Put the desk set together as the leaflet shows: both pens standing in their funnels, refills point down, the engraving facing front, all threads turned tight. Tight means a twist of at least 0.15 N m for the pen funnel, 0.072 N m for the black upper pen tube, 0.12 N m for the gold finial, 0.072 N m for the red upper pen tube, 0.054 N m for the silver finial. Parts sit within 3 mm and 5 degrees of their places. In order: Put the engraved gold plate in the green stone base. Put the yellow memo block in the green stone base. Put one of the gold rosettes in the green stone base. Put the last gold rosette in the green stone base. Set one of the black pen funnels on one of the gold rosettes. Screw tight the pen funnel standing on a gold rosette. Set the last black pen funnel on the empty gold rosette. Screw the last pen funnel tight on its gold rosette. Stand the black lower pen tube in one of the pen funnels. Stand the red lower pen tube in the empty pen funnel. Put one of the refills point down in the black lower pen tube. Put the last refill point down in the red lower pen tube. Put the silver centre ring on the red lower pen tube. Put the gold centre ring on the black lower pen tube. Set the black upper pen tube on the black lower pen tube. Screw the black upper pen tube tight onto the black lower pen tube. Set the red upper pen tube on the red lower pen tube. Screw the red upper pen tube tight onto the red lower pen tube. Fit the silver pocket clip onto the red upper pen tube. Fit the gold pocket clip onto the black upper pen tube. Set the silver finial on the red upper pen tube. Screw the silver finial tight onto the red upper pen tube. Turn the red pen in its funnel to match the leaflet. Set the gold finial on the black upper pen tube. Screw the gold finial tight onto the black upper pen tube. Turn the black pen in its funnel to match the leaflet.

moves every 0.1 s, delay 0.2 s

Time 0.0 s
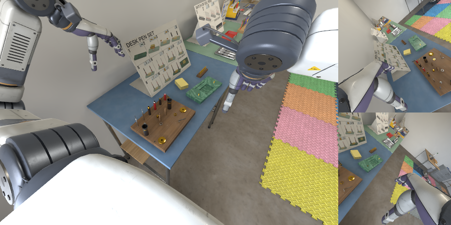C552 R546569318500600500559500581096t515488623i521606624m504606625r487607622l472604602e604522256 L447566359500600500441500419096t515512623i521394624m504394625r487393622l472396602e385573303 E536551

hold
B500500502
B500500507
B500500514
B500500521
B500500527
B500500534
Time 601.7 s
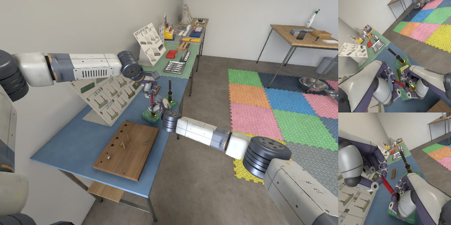C545 R477621386423544546551500586001t517535607i519556608m507545563r490543556l478542551e569593296 L478605386499600497446497416002t520465606i519443609m506455562r490457555l478457550e403541314 E512544

L501500500500530499500
L501500500500530499500r500500501
L501500500500531499500
L501500500500531500500l500501501e515513510
Re499503499 L501500500500531500500t498488494
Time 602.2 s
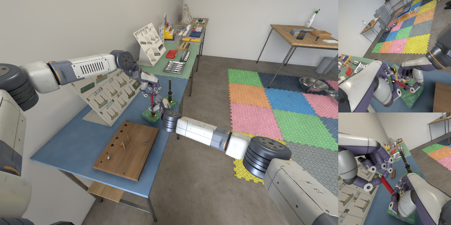C545 R477621386423544546551500586001t518535607i519556608m507545563r490543556l478542551e569593296 L478605386499600498413498451002t521465606i518443608m506455562r489457555l478457550e403548315 E512544

L501500499500530499500e522509512
L500501499499531499500t497486493i503514491m500500501l501500500
L500500500499529500500t498484491i504516489
L501501500500522500500t498481488i504518486
Rt502527479i506475478 L501501499500515500500t498479486i505521484
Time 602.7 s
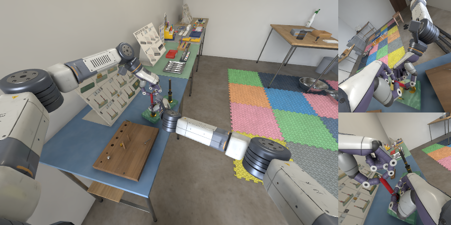C545 R477621386423544546551500586001t518534608i519556608m507545563r490543556l478542551e569593296 L478605386500600498401500511002t521466607i518443608m506455563r490457556l478458551e416555322 E512544

L500500499500511501500t499476484i506523482
L500500500500510501500t499474482i506524479
L500501500500510500500
L500501500500511500500
L500501500500519501500t498474481
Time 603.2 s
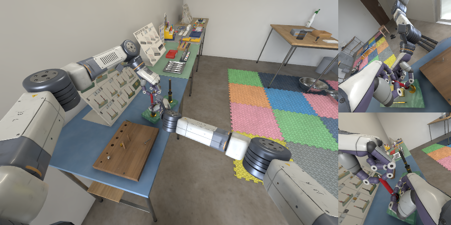C545 R477621386423544546551500586001t519534608i519556607m507545563r490543556l478542551e569593296 L478605385500600498406501533001t522465607i518443609m506455563r490457556l478458551e424556325 E512544

Ri506475480 L500501500500524501500
L502501499500517500500
hold
hold
hold
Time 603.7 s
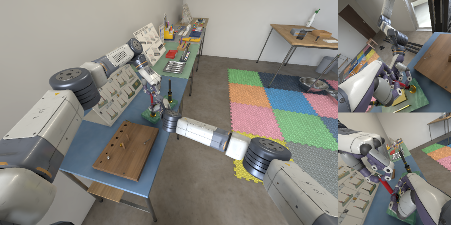C545 R477621386423544546551500586001t519534608i519556607m507545563r490543556l478542551e569593296 L479605385500600498418501557001t522465607i518443609m506455563r490457556l478458551e437556327 E512544

Lt499480487i505520484
Lt499493496i502508495
Lt500501500i500499500
Lt499503500i499496500
Lt499505500i499494500
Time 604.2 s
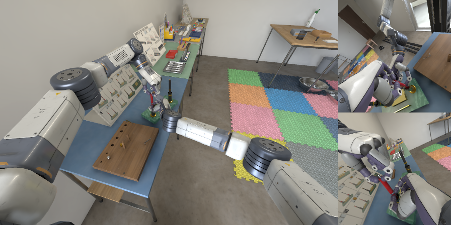C545 R477621386423544546551500586001t518534608i519556607m507545563r490543556l478542551e569593296 L479605385500600498418501557001t523465607i519443608m506455563r490457556l478458551e437556328 E512544

Lt497509501i499490499m500501505r500502503l500502504
Lt495508501i499494499m500500506r500501503l500501503
Lt494506500m500500506r500502506l501502506
Lt497499499m500500506r500501503l501500503
Lt499497499m500501505r500500502l500500503
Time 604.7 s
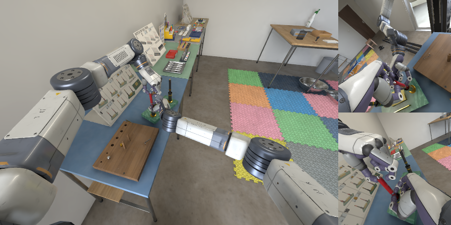C545 R477621386423544546551500586001t517535608i519556608m507545563r490543556l478542551e569593296 L479605385499600498418501557016t518475608i517434608m506455568r490458560l478460554e437556328 E512544

Lm500501504r500500502l500500502
Li500501500m500500502
Lt500499500m500500501r500500502
Rt503526479i506476481 Lr500500502l501500501
R500501500t502522483i505479485
Rt501519486i504482488
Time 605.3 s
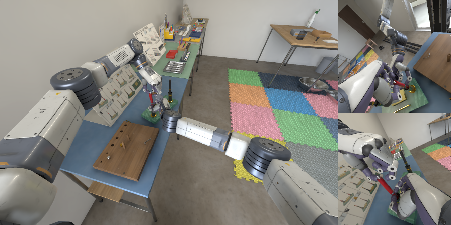C545 R477621386423544546551500586001t517535608i519556608m507545563r490543556l478542551e569593296 L479605385499600498418501557012t517472607i517434608m506456574r490459564l478460558e437556328 E512544

R501501500t500517488i503484490m500501500 Lr500501501l500501501
Rt500515490i503486491
Rt500514491i502486491
Rt500512493i502487492
R500501501t500509495i501490494
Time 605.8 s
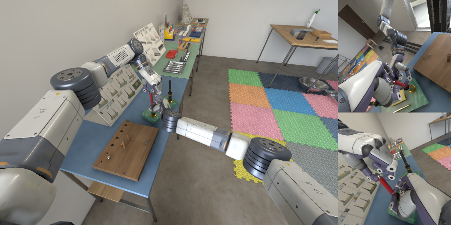C545 R477621386423544546551500586001t517535606i519556609m507545563r490543556l478542551e569593296 L479605385499600498418501557011t517472607i517434608m506457574r490460566l478461560e437556328 E512544

Rt500503499i499497498
Rt500499500i499501500
Rt500497500i500503500
Rt500495501i500506500
Rt500488500i499514499m500499505r500498503l501498503
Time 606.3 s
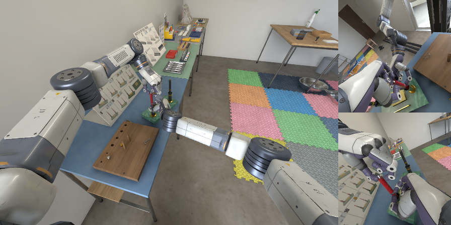C545 R477621386423544546551500586003t516533606i519557609m507545563r490543556l478542551e569593296 L479605385499600498418501557012t517472607i517434608m506457574r490460566l478461560e437556328 E512544

Rt501491500i499510499m500498507r500496505l500499503
Rt501496499m500498507r500499505l500499504
Rm500500506r500499503l500499502
R500500500t500502500m500500505r500500502l501498504
Rr500500502l501499504
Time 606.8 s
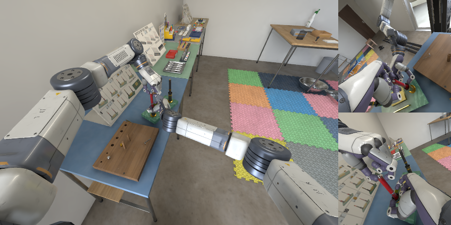C545 R477621386423544546551500586017t517524606i518569608m507543571r490541561l478541555e569594296 L479605385499600498418501557012t517472607i517434608m506457574r490460566l478461560e437556328 E512544

Rr500500502
Rr500500502l500500502
R502499499r500500502 L500498500
R509495495r500500502 L500489500
R518491489i499499500r500500502 L499480499t500499500e498486499
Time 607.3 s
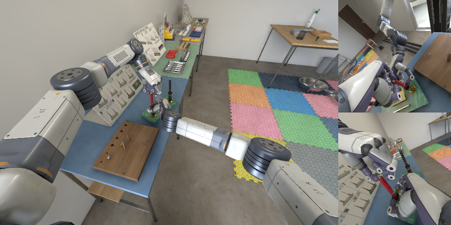C545 R477621386423544546551500586016t517525606i518569608m507543574r490541564l479539559e569594296 L479605385499600498418501557012t517472607i517434608m506457574r490460566l478461560e437556328 E512544

R526490479e534498492 L499482490501502500500t500497499i500503499m500500499l501499499
R531491471e541499487 L498490478503503499500t500499500i500501500m500500501l501500500
R533494467e543501483 L495508467504503497500t500497499i500503499m500500499l500500499
R532496465e543501480 L493523461504504496500t500501500i500499500m500500501l500500501
R529497468e537501480 L494531459503504496500
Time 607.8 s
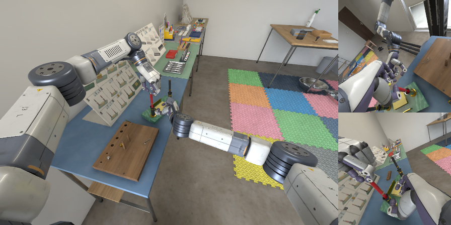C545 R492617374423544546551500586016t517525606i517568608m507543574r490540566l478539559e588593291 L478600377501600502420499560009t517470606i518436607m506457574r490460566l479461559e421552324 E512544

R526497474e531499482 L496531459504504496500i500499501
R519498481e523499486 L495531459504504496500
R512498486e515499490 L494532459504505496500
R506499493 L494532460503505496500
R502500498 L495529463503504496500
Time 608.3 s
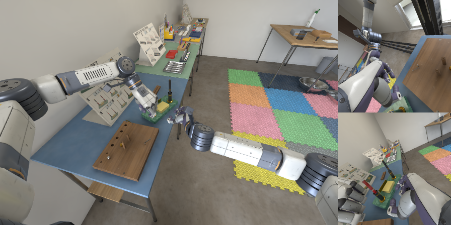C545 R503615362423544546551500586016t517525606i517568608m507543574r490540566l478539559e601593283 L475615357507599509425499566010t517471606i518435608m506457574r490460566l479461560e403558316 E512544

L496525467503503496500
L497521472502503497500
L497516479501502498500
L498511487501502498500
L499506493
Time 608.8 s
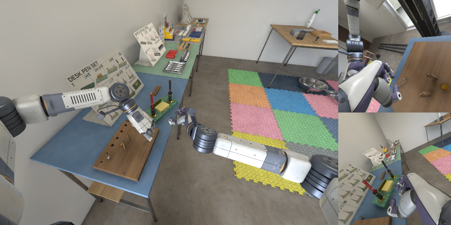C545 R505615360423544546551500586016t517525606i517568608m507543574r490540566l478539559e603593282 L474629339514598514430500571010t517471606i518435608m506457574r490460566l479461560e389565305 E512544

hold
hold
hold
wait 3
L500504500
L500507500
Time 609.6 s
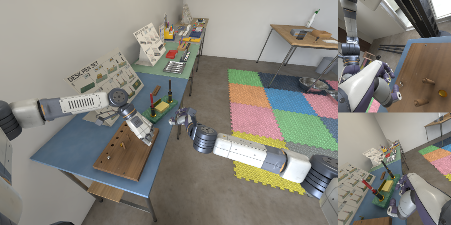C545 R505615360423544546551500586016t517525606i517568608m507543574r490540566l478539559e603593282 L473631337515598514430500572010t517471606i518435608m506457574r490460566l479461560e388566304 E512544

L501509499
L501510499
L501510499500501500500
L500510500
L500509500
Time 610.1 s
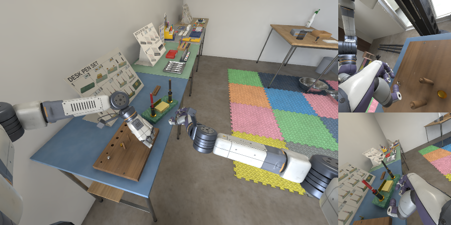C545 R505615360423544546551500586016t517525606i517568608m507543574r490540566l478539559e603593282 L474635337515598514430500572010t517471606i518435608m506457574r490460566l479461560e389567304 E512544

L500507500
L500504500
hold
hold
Lt500495500i500505500
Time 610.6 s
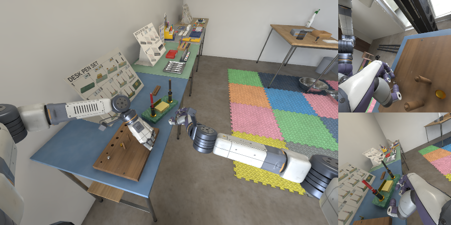C545 R505615360423544546551500586016t517525606i517568608m507543574r490540566l478539559e603593282 L474638336515598514431500572010t517471606i518435608m506457574r490460566l479461560e390569304 E512544

hold
Li500505500
Li501506500
Lt500499500
Lt500498500i500500499
Lt501500500i500502499
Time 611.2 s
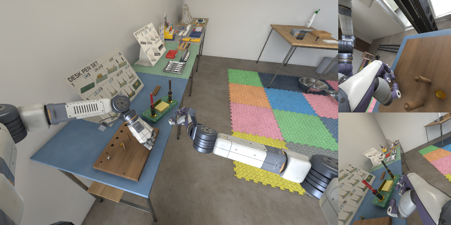C545 R505615360423544546551500586016t517525606i517568608m507543574r490540566l478539559e603593282 L474638337515598514431500572002t517466606i518441609m506457574r490460566l479461560e390569304 E512544

Lt501500499i501504498m500500499l500500499
Lt501500499m500500497r500500497l501500497
Lt500498499
Li500503499m500500497r500500497
Lm500500497r500500497l500500498
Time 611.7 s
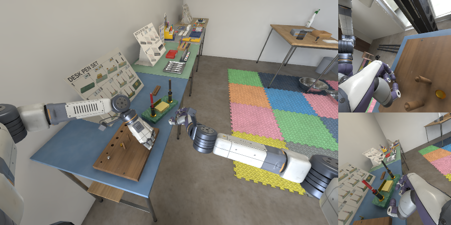C545 R505615360423544546551500586016t517525606i517568608m507543574r490540566l478539559e603593282 L474638337515598514431500572002t518466606i519443608m506457573r490460565l478461559e390569304 E512544

Lm500500497l500500498
R499500501 L500499500m500500497r500499498l500500498
R494501507 L500492500
R487501514 L500483501m500499498r500499498l500499498
R481502520 L500473502
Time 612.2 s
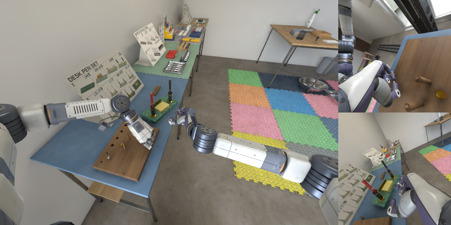C545 R504615361423544546551500586016t517525606i517568608m507543574r490540566l478539559e602593282 L474638336515598514431500572001t518466606i519444608m507456568r490460561l479461555e389569304 E512544

R478502524e475498517 L499465504e497484500
R475502527e471496518 L499458512
R475501528e468497517 L499456520500499501500
R478502524e472498513 L499469519497494503500t500497499i501504499r500499500
R481502520e476498511 L500483514494488505500
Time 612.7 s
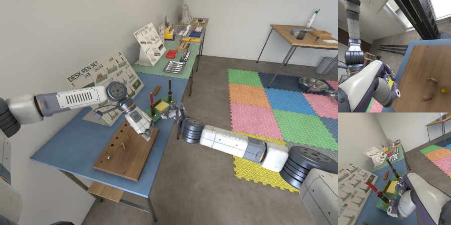C545 R493616373422544546551500586016t517525606i517568608m507543574r490540566l478539559e588593291 L473620340515598515431500572001t518466606i519444608m507456567r490459559l478460554e389561305 E512544

R486501515e482498508 L501492510492485506500
R491500510 L501494507492485507500
R496500505 L501495507492484506500
L500496507492484505500
R500500500 L500496508491484505500
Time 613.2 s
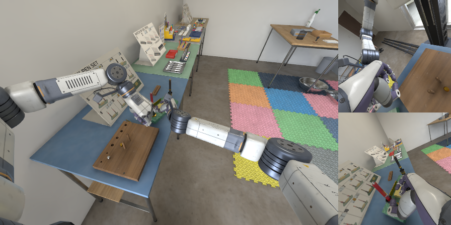C545 R485617381423544546551500586016t517525606i517568608m507543574r490540566l478539559e579592295 L473612346503600504416500554001t517466606i519444609m507456567r490458559l478460554e393557308 E512544

L500496508490484505500
L500496509490484504500
L500496509491484503500
L499496509491485502500
L499497509490485502500e503496503
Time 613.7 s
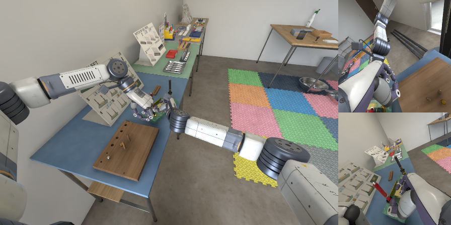C545 R485617382423544546551500586016t517525606i517568608m507543574r490540566l478539559e579592295 L473610350496599486404500526001t517466606i519444609m507456567r490458559l478460554e395557310 E512544

L499497510490484501500
L499497511490484501500
L498498510489484500500
L498497510489484499500
L498497511490484499500
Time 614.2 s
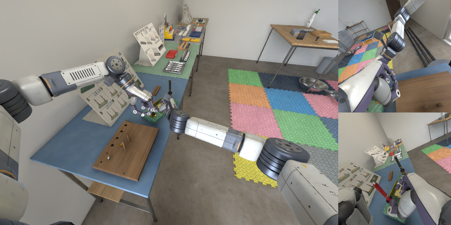C545 R485617382423544546551500586016t517525606i517568608m507543574r490540566l478539559e579592295 L472608355500594467400499497001t517466606i519444609m507456567r490458559l478460554e396557311 E512544

L498498511490485498500
L497498512490485497500
L497498512490484497500e498499499
L497498512490484497500e497501497
L497498512491484496500e496504497
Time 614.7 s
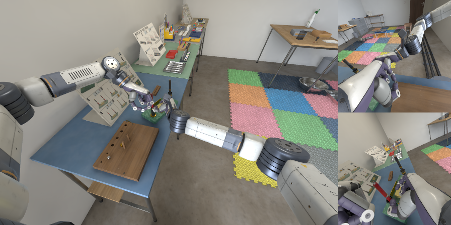C545 R485617382423544546551500586016t517525606i517568608m507543574r490540566l478539559e579592295 L472606360514587452404500471001t517466606i519444609m507456567r490458559l478460554e396558311 E512544

L497499511491484495500e494504495
L497499511491484495500
L497498512491484494500
L497499511492484493500
L497499510492484493500e492512493
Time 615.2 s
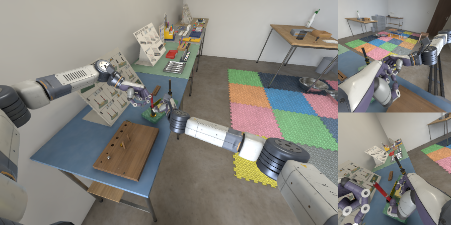C545 R485617382423544546551500586016t517525606i517568608m507543574r490540566l478539559e579592295 L471605366538574445419499442001t517466606i519444609m507456567r490458559l478460554e393560309 E512544

L497499510492484493500e491515491
L496498510493484493500e491515491
L497498510494484492500e490513489
L497499510494484491500e491514489
L497500510494484491500e492519488
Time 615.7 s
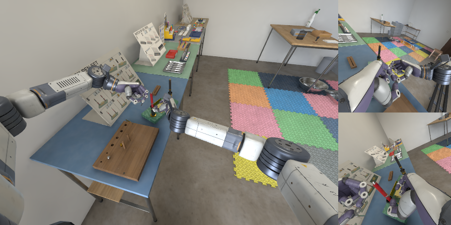C545 R485617382423544546551500586016t517525606i517568608m507543574r490540566l478539559e579592295 L470603372563560451439499421001t517466606i519444609m507456567r490458559l478460554e389567304 E512544

L497499510495484491500e492519487
L497499509496484490500e491515486
L497499509496484490500e492514487
L497499509497484490500e493516486
L499499509498485490500e495517487
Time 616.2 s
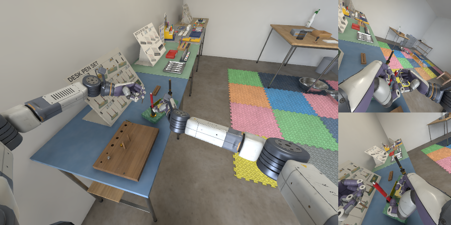C545 R485617382423544546551500586016t517525606i517568608m507543574r490540566l478539559e579592295 L469602378585543468465499406001t517466606i519444609m507456567r490458559l478460554e384576297 E512544

L499499508498485490500e496516488
L498499507498486491500e497515489
L498499506499488493500t501496498e498513490
L499500505499492494500e500511493
L500500503500495496500e501508496
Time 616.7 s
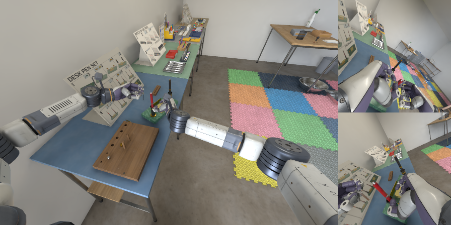C545 R485617382423544546551500586016t517525606i517568608m507543574r490540566l478539559e579592295 L469601383596527490489499401001t517466606i519444609m507456567r490458559l478460553e382582292 E512544

L500500502500497498500
hold
hold
hold
hold
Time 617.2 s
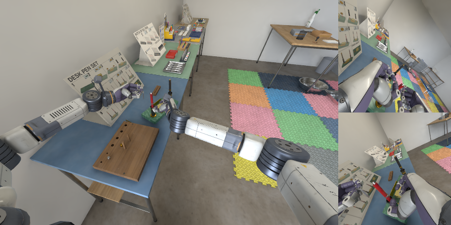C545 R485617382423544546551500586016t517525606i517568608m507543574r490540566l478539559e579592295 L468601385598521498499499400001t518466606i519444609m507456567r490458559l478460553e382586290 E512544

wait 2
R496502502
R493504504501499500500
R492505505
R492505505
R491505505
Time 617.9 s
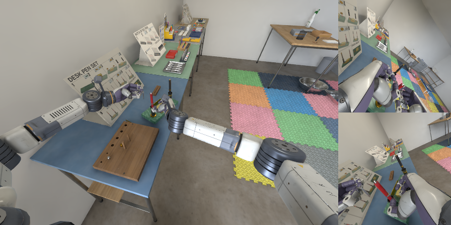C545 R483618383422544545550500586016t517525606i517568608m507543574r490540566l478539559e577593295 L468601385598521498499499400001t518466606i519444609m507456567r490458559l478460553e382586290 E512544

R489505506
R490505506
R492505504
R496503502
hold
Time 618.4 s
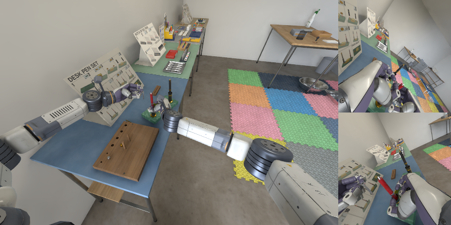C545 R477621386422544545550500587016t517525606i517568608m507543574r490540566l478539559e569594295 L468601385598521498499499400001t518466606i519444609m507456567r490458559l478460553e382586290 E512544

hold
Rt501505500i501495500
hold
Ri501495500
Rt500502500i500495500
Rt500501500i501495500
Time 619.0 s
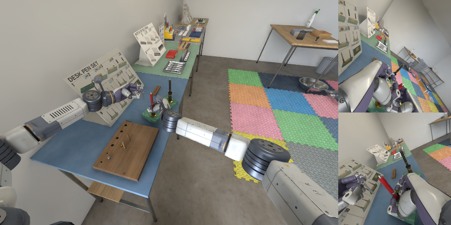C545 R477621386422543545550500586010t518529606i518564608m507543574r490540566l478539559e569594295 L468601385598521498499499400001t518466606i519444609m507456567r490458559l478460553e382586290 E512544

Rt500502500i501495500
Rt500503500i501495500
Rt500504500i500495500
Rt500504500i500495500
Rt500500499i500499499
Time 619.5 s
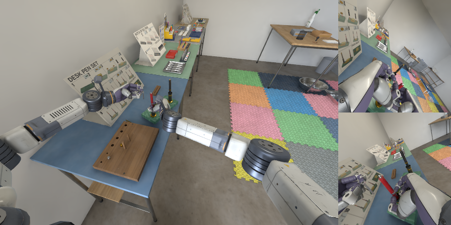C545 R477621386422543545550500586003t518532607i519557608m507543574r490540566l478539559e569594295 L468601385598521498499499400001t518466606i519444609m507456567r490458559l478460553e382586290 E512544

Rt500502497i501497497m500500498r500500498l501500498
Rt500503497m500500497r500500497
Rt501505498i501496498m500500497l501500497
Rt500503499m500500497r500500497
Rm500500497r500500497l500500498
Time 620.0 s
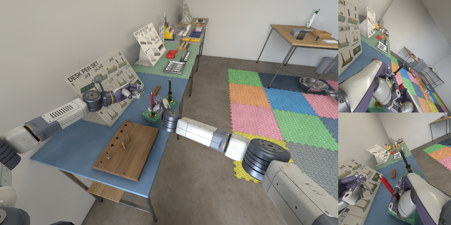C545 R477621386422544545550500586001t518534606i519556608m507544572r490540564l479539558e569594295 L468601385598521498499499400001t518466606i519444609m507456567r490458559l478460553e382586290 E512544

Ri500495498m500500497l500500498
Rm500500497r500500497l500500498
hold
Rm500500497r500501498l500501498
hold
hold
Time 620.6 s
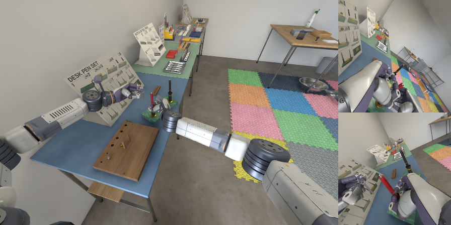C545 R477621386422543545550500586001t518534606i518556608m507544566r490541559l479540553e569594295 L468601385598521498499499400001t518466606i519444609m507456567r490458559l478460553e382586290 E512544

Rm500501499r499501499l500501499
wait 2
L505499499499500499500
L509498498498500497500e503506501
Re501496502 L513497498498500496500e505509501
L514497498497500496500e505507502
L515496498498500497500e504503503
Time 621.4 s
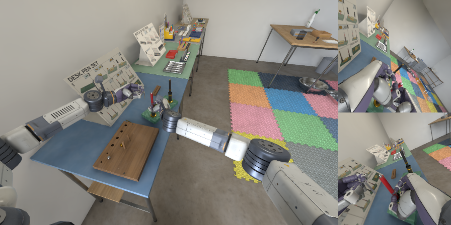C545 R477621386422543545550500586001t518534606i518556608m507545564r490542558l478541552e569594296 L471600385598519498499497400001t518466606i519444609m507456567r490458559l478460553e383588290 E512544

L515498498499500498500e504501505
L514500500
L512501501
L506502503
L501502504
